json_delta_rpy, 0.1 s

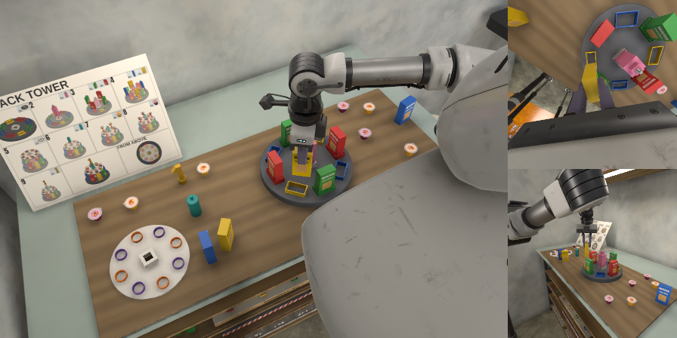R 576 -13 176, -1 -1 -100, 81 -59 -1, 21. Base. Camera 82 297 862, 58 -22 -78, -42 -91 -6

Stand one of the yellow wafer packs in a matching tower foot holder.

{"arm": {"position": {"x": 0.7, "y": 2.1, "z": -16.0}, "rotation": {"roll": -0.1, "pitch": 0.1, "yaw": -2.4}, "grip": 0.15}}
